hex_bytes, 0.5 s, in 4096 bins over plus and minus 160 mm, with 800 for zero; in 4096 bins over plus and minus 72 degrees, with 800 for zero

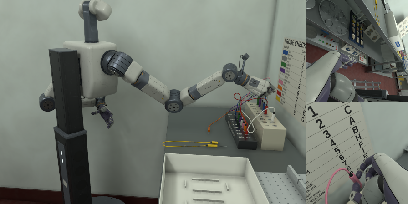R 560 343 1220, 69 55 46, 56 0 -83, 2, tips 18 34 106, 20 57 108, 7 45 62, -11 44 55, -23 42 51. L -299 576 1449, -24 4 -97, -87 -46 20, 96, tips 15 12 123, 21 -106 124, 4 -106 125, -13 -107 122, -28 -104 102. Base. Camera 591, 0 31 95, 100 -1 0

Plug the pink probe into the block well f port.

7757CBA2781F883826FFF800800800800800800800800800800800800800800800800800800800800800000800800800800800800800800800800800800800800800800800800
